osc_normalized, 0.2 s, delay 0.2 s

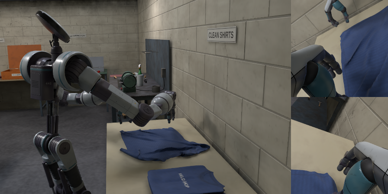R 796 -357 99, 0 1 -100, 94 35 0, 60, tips 21 18 153, 30 98 155, 6 98 154. L 552 -85 104, 0 0 -100, -88 48 0, 58, tips 22 -19 153, 30 -97 155, 6 -97 154. Base. Camera -1045 -1544 774, 77 60 -22, 61 -79 -3

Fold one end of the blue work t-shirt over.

[0.006, 0.003, -0.146, 0.000, -0.005, 0.036, -0.01, 0.000, 0.000, 0.000, 0.000, 0.000, 0.000, 0.000, 0.000, 0.000, 0.004, 0.011, -0.150, -0.003, 0.003, -0.052, 0.03, 0.000, 0.000, 0.000, 0.000, 0.000, 0.000, 0.000, 0.000, 0.000, 0.000, 0.000, 0.000]
